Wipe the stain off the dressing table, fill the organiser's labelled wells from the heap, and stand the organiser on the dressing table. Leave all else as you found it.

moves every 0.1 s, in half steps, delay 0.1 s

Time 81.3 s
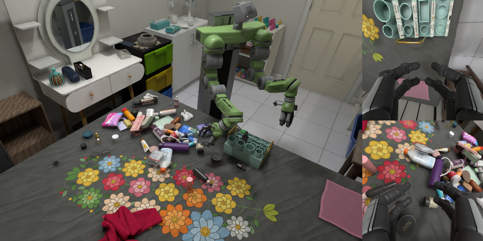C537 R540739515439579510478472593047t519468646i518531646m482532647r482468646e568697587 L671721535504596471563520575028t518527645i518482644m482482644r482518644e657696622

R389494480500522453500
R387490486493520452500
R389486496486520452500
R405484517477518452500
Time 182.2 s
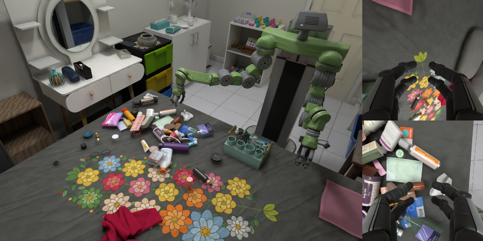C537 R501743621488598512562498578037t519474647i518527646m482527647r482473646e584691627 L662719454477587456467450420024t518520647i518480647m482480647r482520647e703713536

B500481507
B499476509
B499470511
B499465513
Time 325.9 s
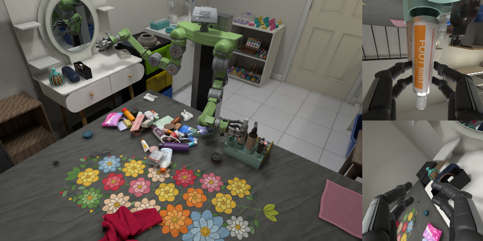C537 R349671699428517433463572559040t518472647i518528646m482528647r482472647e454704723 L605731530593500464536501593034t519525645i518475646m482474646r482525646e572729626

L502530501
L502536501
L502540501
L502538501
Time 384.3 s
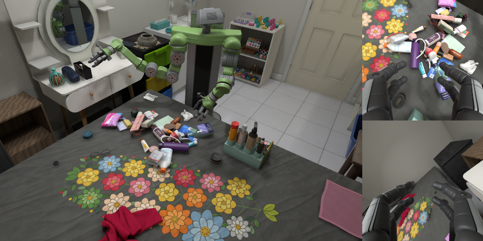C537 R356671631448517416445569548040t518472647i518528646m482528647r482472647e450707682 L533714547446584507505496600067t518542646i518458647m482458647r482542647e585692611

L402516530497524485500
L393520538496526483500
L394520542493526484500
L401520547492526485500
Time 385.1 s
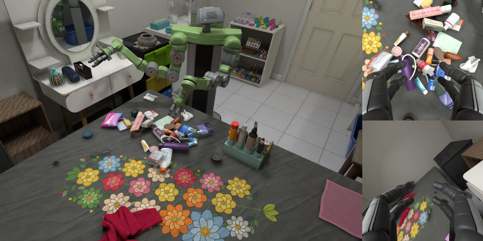C537 R356671631448517416445569548040t518472647i518528646m482528647r482472647e451706682 L493723565470594514540499592067t518542646i518458647m482458647r482542647e555688615

L417528574488526490500
L422528578488526490500
L426528582489524491500
L433532587488524493500
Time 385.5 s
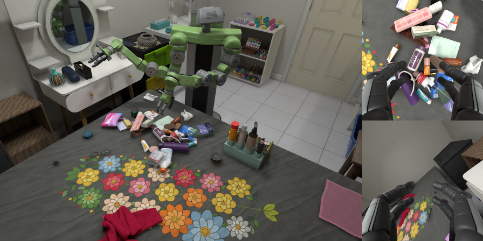C537 R356671631448517416445569548040t518472647i518528646m482528647r482472647e451706682 L478728578480597512555501584067t518542646i518458647m482458647r482542647e546689621

L436534590487524494500
L443538590487524494500
L446540593487524494500
L450544594487522494500
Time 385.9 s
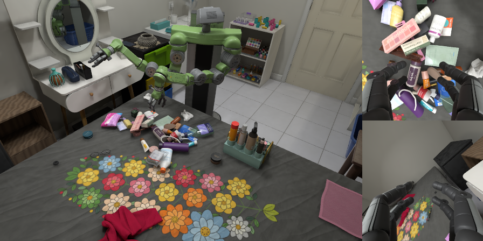C537 R356671631448517416445569548040t518472647i518528646m482528647r482472647e451706682 L463737599488599505570505571067t518542646i518458647m482458647r482542647e535695634

L456548593487522494500
L462554593487522497500
L467560587488520498500
L472566578490516499500
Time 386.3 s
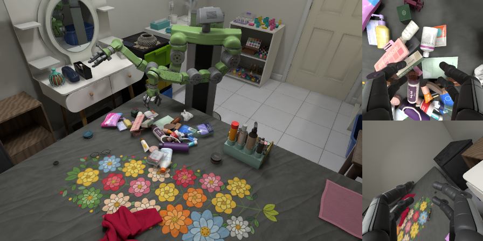C537 R356671631448517416445569548040t518472647i518528646m482528647r482472647e451706682 L455746616491600498580508560067t518542646i518458647m482458647r482542647e531700643

L478560560493512499500
L488544539496508499500
L495524522497506500500
L498508509499502502500
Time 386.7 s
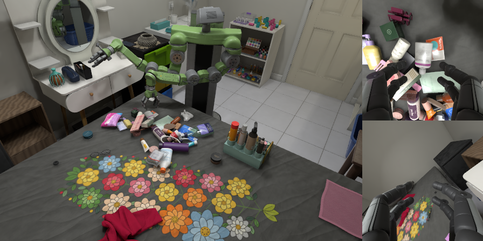C537 R356671631448517416445569548040t518472647i518528646m482528647r482472647e451706682 L450759628493599493585510551067t518542646i518458647m482458647r482542647e529706651

hold
L503498500
hold
hold
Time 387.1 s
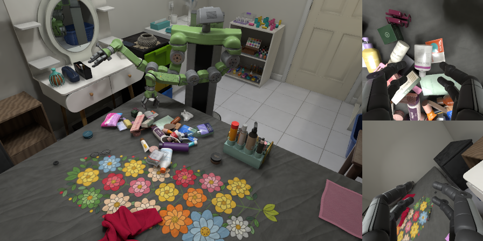C537 R356671631448517416445569548040t518472647i518528646m482528647r482472647e451706682 L449760629492599492586511551067t518542646i518458647m482458647r482542647e529707652

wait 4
R503496503
hold
hold
hold
L502514501
L500530500
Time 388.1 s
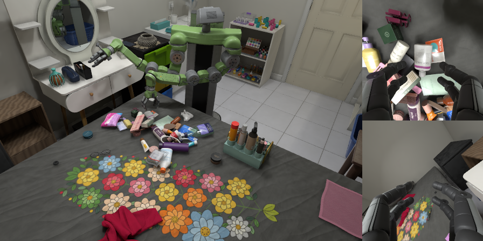C537 R356671631448517416445569548040t518472647i518528646m482528647r482472647e451706682 L450760629492599492586511551067t518542646i518458647m482458647r482542647e529707652

L497550500500502500500
L497562497
L497562497
L498556496
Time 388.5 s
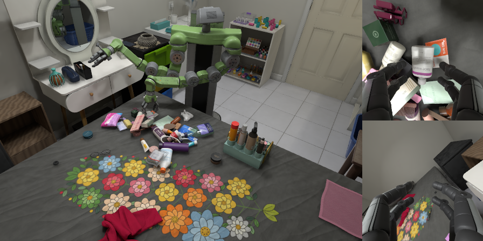C537 R356671631448517416445569548040t518472647i518528646m482528647r482472647e451706682 L449771629493599493586510550067t518542646i518458647m482458647r482542647e529709652

R504498501 L498542499
L500530500
L500514500
hold
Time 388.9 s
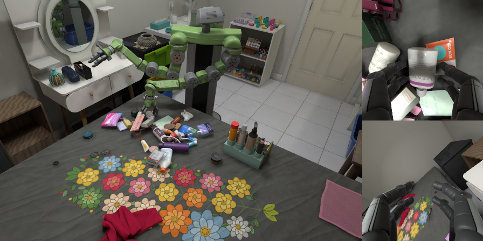C537 R357671631448517416445569548040t518472647i518528646m482528647r482472647e451706682 L448780628492599493586510550067t518542646i518458647m482458647r482542647e528711651

hold
hold
hold
Lt500497500i500503500m500503500r500497500
Lt500495500i500505500m500505500r500495500
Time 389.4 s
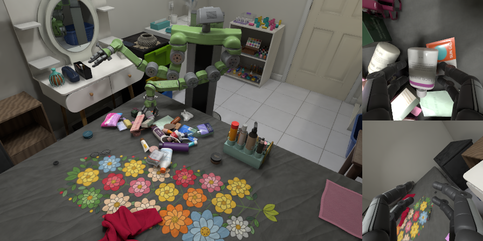C537 R357671631448517416445569548040t518472647i518528646m482528647r482472647e451706682 L448780628492599493586511550067t518542646i518458647m482458647r482542647e528711651

Lt500495500
Lt500495500i500505500m500505500r500495500
Lt500495500i500505500m500505500r500495500
Lt500495500i500505500m500505500r500495500
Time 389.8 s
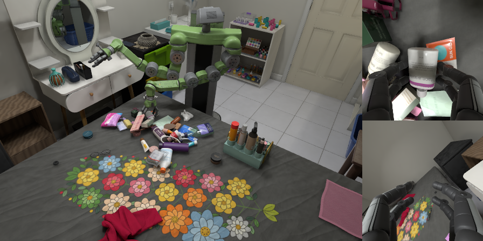C537 R357671631448517416445569548040t518472647i518528646m482528647r482472647e451706682 L448780628492599493586511550056t518536646i518464647m482464647r482536647e528711651

Lt500500501i500505500m500505500r500495500
Lt500498500i500504499r500496499
Lt500492499i500512498m500511498r500489498
Lt500486496i500519495m500518495r500481495
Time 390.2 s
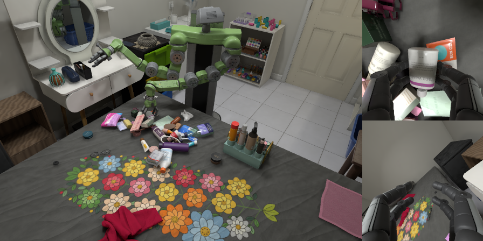C537 R357671631448517416445569548040t518472647i518528646m482528647r482472647e451706682 L448780628492599493586511550053t518535647i518466647m482466647r482534647e528711651

L503496503t500485496i500521494m500521494r500479494
L502488501m500520495r500480495
L502478501500502500500i500520495
L507478504500514500500
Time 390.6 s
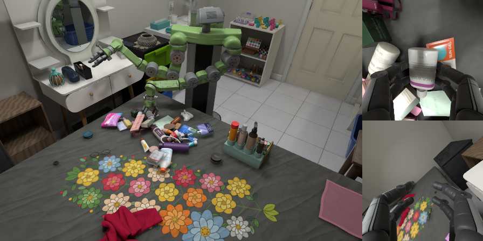C537 R356671631448517416445569548040t518472647i518528646m482528647r482472647e451706682 L448779628492599493586511550049t518532646i518467646m482467646r482532646e528711651

L515486507500526500500
L519496508500532500500
L518498507500532500500
L518498507500534500500
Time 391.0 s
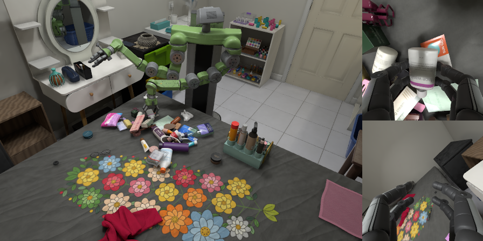C537 R357671631448517416445569548040t518472647i518528646m482528647r482472647e451706682 L450777629491599494593511536049t518532646i518467646m482467646r482532646e531714652

L518498507500534500500
L515502507500528500500
L513508506500520500500
L507512504500512500500
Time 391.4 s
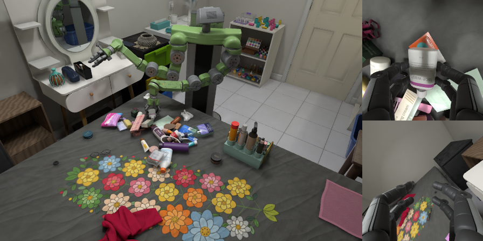C537 R357671631448517416445569548040t518472647i518528646m482528647r482472647e451706682 L453777630490599496598511514049t518532646i518467646m482467646r482532646e535718652

L504514501
L502508501
hold
hold
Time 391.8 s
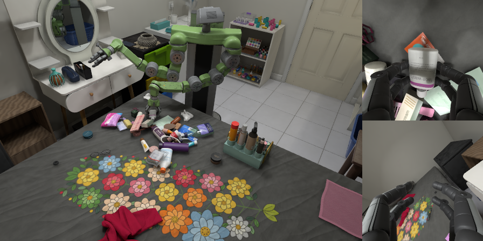C537 R357671631448517416445569548040t518472647i518528646m482528647r482472647e451706682 L454779631489599497599511508049t518532646i518467646m482467646r482532646e536719652

L502504501t500490498i500516497m500516497r500485497
Lt500496499i500506499m500506499r500494499
Lt500501500i500499500m500499500r500501500
Lt500501500i500499500m500499500r500501500
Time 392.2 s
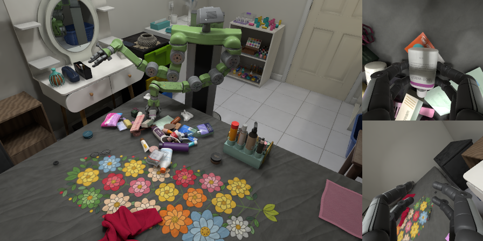C537 R357671631448517416445569548040t518472647i518528646m482528647r482472647e451706682 L454779631489599497599511508049t518533646i518467646m482467646r482533646e535719652

Lt500501500i500499500m500499500r500501500
Lt500502500i500499500m500498500r500501500
Lt500505500i500496500m500495500r500504500
Lt500508500i500492500m500492500r500508500
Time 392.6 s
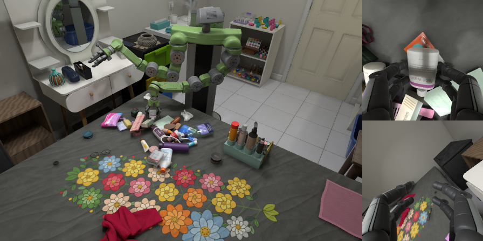C537 R357671631448517416445569548040t518472647i518528646m482528647r482472647e451706682 L454780631489599497599511509055t518535646i518464646m482464646r482535646e535720652

Lt500506500i500493500m500494500r500507500
Li500496500r500504500
L502496501i500499500
L502484501
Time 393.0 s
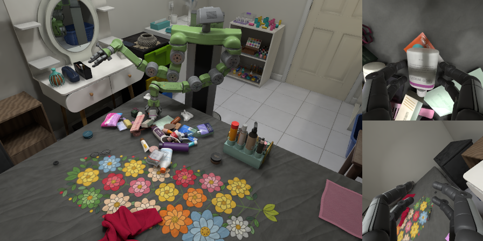C537 R357671631448517416445569548040t518472647i518528646m482528647r482472647e451706682 L454780631489599497599511509068t518542646i518458646m482458646r482542646e535720652

L502468501
L502440501
L503420500
L503422500e491470498
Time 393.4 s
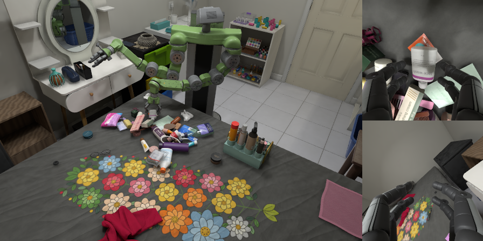C537 R357671631448517416445569548040t518472647i518528646m482528647r482472647e451706682 L454771631489599497599511509068t518542646i518458646m482458646r482542646e535718652

L502444501e488478498
L502468501e491488498
hold
hold
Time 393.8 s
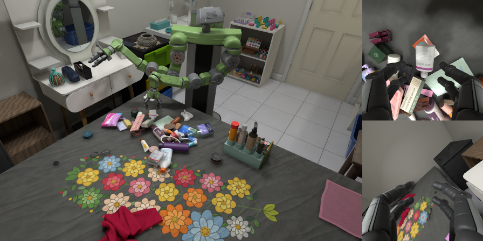C537 R357671631448517416445569548040t518472647i518528646m482528647r482472647e451706682 L454761631489599497599511509068t518542646i518458646m482458646r482542646e534713652

hold
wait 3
R510512506501496498500t500505500i500496500m500494500r500506500 L495482496500498500500t500495500i500505500m500505500r500495500
R521532509501490496500t500511500i500490500m500489500r500511500 L487464487501494498500t500489500i500511500m500511500r500489500
R532556496502482491500t500511500i500489501m500489500r500511500 L485442472501488498500t500488500i500512500m500512500r500488500
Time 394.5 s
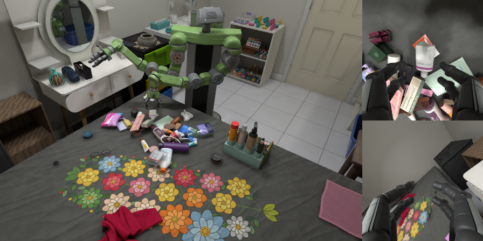C537 R357672631449517416445569548039t518473647i518527646m482527647r482473647e451707682 L454760630490599497599511509067t518541646i518458646m482459646r482541646e534712652

R543570473502478488500t500504499i500494499m500493498r500507498 L486430457503484500500t500488500i500512500m500512500r500488500
R552576453503474487500t500501500i500499500m500498500r500502500 L497426438504478498500t500489500i500512500m500512500r500488500
R556576442505474488500t500501500i500498500m500498500r500502500 L513432422505472497500t500489500i500512500m500512500r500488500
R558574436505476488500t500508498i500490497m500490497r500510497 L532446415507468498500t500490500i500511500m500511500r500489500
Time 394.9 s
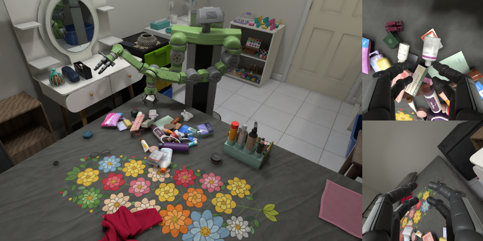C537 R366686626463522410444572541021t518482646i518518646m482516646r482484646e455712681 L451747622491600498597509521037t518526646i518472646m482473646r482527646e529700646

R561570436505478488500t500501500i500499500m500499500r500501500 L546460413507466498500t500497500i500505499m500505499r500495499
R565568437505478491500t500502500i500496499m500496499r500504499 L560474412507466498500t500499500i500501500m500501500r500499500
R568564440505478491500t500498502i500503502m500505502r500495502 L565482416507466498500t500499500i500502500m500501500r500498500e530488455
R571566440505478491500t500499501 L572490420507468495500t500493498i500509497m500509497r500491497e534498456
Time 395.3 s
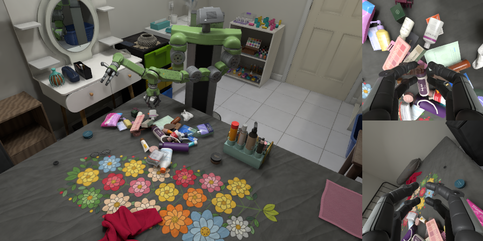C537 R378701613479527406444575534014t518485646i518514645m482513646r482487646e460719677 L459739603493600501590506543021t518518646i518481646m482482646r482518646e532691636

R573564444505478491500i500502501 L578496425507468495500t500499500i500501500m500501500r500499500
R573562446505480491500 L583502429507468498500t500498499i500503499m500503499r500497499
R569554451505482491500e529512487 L586504434507468498500t500495499i500508498m500508498r500492498e528504479
R556542464505486494500 L588506438507468498500t500499500i500501500m500501500r500499500
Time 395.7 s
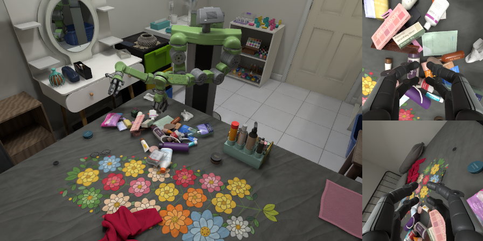C537 R393715600495531405444578528016t518484647i518516647m482516647r482484647e467724674 L474738587495600505577501564014t518515646i518485645m482485645r482514645e540691627

R540530476503488497500 L590510442507468498500t500495499i500507498m500507498r500493498
R523516488 L590514448507470498500t500504502i500494503m500494503r500506503
L582510454505472497500i500495502r500506502e542512478
L565508466504478498500i500494502m500494502e533516483
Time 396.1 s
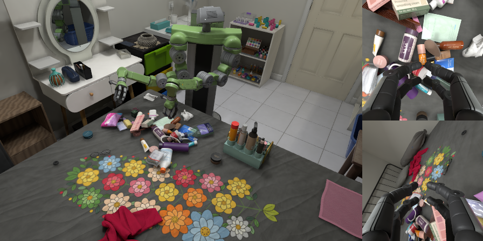C537 R402723594504533406444579526016t518484647i518516647m482516647r482484647e471726672 L493740574494599509561496579005t518511645i518490644m482490644r482509644e551693621

L546506476503484500500e523512488
L525504489t500501500e511504493
L510500498501498498500e503500497
Le498500499
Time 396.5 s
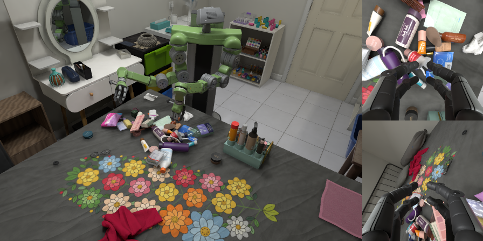C537 R402722594504533406444579525016t518484647i518516647m482516647r482484647e470726672 L503742568493599511551494586015t518516647i518484646m482484646r482516646e556696619

hold
hold
hold
R502496501e498492499 L502496501
R502490501e498486499 L502490501
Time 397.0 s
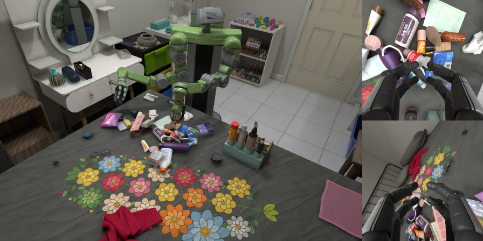C537 R402723594504533406444579525016t518484647i518516647m482516647r482484647e470726672 L503742568494599511551493586016t518516647i518484646m482484646r482516646e556696619

R502482501e500480500 L502482501e498488499
R503476503e500474500 L503476503e498480499
R503466503e500466500 L502466501e500470500
R502458501e498458499 L502458501e498460499
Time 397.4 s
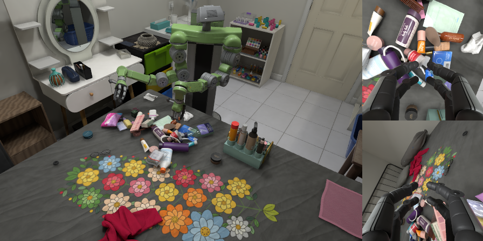C537 R402720594504533406444579525016t518484647i518516647m482516647r482484647e471723672 L503739568494599511551493586016t518516647i518484646m482484646r482516646e556693618

R502452501e498454499 L502452501e498454499
R502444501e497450497 L502444501e500446500
R503436503e496448499 L502438501e498442499
R502440501e496448499 L503442503e498446499
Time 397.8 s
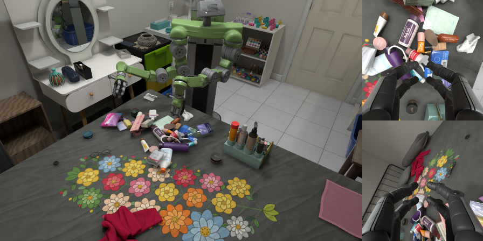C537 R402708594504533406444579525016t518484647i518516647m482516647r482484647e470710672 L503727568494599511551493586016t518516647i518484646m482484646r482516646e556680618

R502448501e498450499 L503450503e500452500
R502452501e498452499 L502452501e498452499
R502452501e498454499 L502452501e498452499
R502452501e498454499 L502452501e498454499
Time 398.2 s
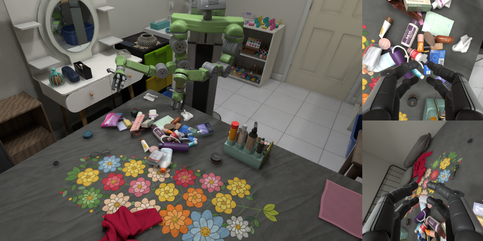C537 R402697594504533406444579525016t518484647i518516647m482516647r482484647e470700672 L503716568494599511551493586016t518516647i518484646m482484646r482516646e556670618

R503454503e498456499 L503456503e500456500
R503454503e498456499 L502454501e498456499
R502456501e498456499 L503456503e498458499
R502454501e498454499 L502452501e498454499
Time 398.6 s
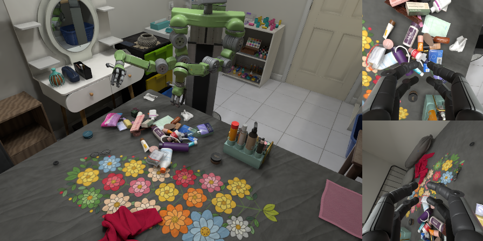C537 R402689594504533406444579525016t518484647i518516647m482516647r482484647e470693672 L503708568494599511551493586016t518516647i518484646m482484646r482516646e556663618

R502452501e498454499 L502452501e498452499
R503452503e498456499 L502454501e498456499
R503456503e498458499 L503458503e500460500
R502456501e498458499 L503456503e500458500
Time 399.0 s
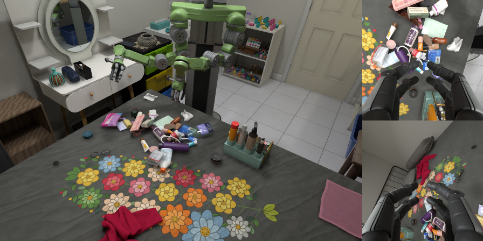C537 R402680594504533406444579525016t518484647i518516647m482516647r482484647e470684672 L503699568494599511551493586016t518516647i518484646m482484646r482516646e556653618

R502456501e498458499 L502456501e498458499
R502458501e498460499 L502460501e498460499
R503458503e498460499 L503460503e498460499
R503458503e498460499 L503458503e500460500
